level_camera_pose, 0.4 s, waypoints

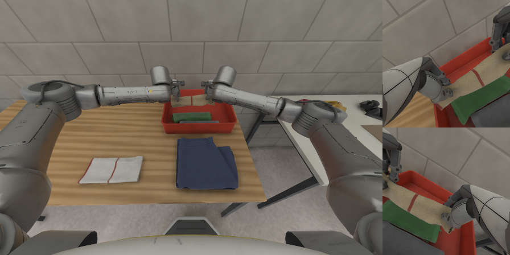R 95 453 627, -14 99 8, -2 -9 100, 0, tips 18 48 131, 26 63 136, 5 63 136, -11 56 132. L -81 453 631, 14 99 8, -2 9 -100, 1, tips 16 -35 135, 25 -52 135, 9 -53 136, -11 -51 132. Base. Head 0 49. Camera 641, 0 75 66, 100 0 0
R524613407486599508498491600000t500500500i500500500m500500500r500500500 L480613408514599508498509400001t500500500i500500500m500500500r500500500 B500500500 E500500

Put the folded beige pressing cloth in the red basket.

R526614422486598512499488599000t502524488i496478491m500487494r500499499 L482614422514598512498513401000t505463483i494520490m496512493r500499500
